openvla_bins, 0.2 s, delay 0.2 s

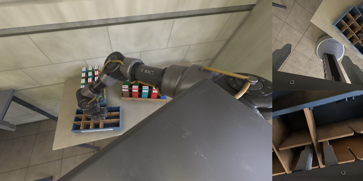R -245 197 752, 0 53 85, 100 -6 4, 22. L -488 159 351, 0 54 84, 82 -48 31, 110. Base. Head -35 57. Camera 1618, 0 -54 -84

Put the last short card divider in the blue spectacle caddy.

129 115 109 128 128 128 52 128 128 128 128 128 128 255 128 128 128 128 128
